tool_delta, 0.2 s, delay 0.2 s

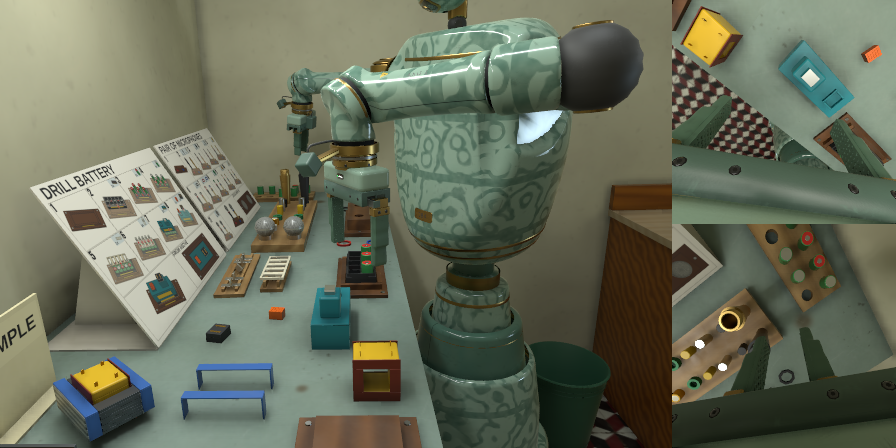R -120 212 1558, -9 98 18, 41 -13 90, 35. L 23 237 681, 0 100 0, -47 0 88, 110. Base. Camera 1198, -1 29 96, 100 3 0

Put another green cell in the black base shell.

R513548509499502527500 L500500500 B500500500
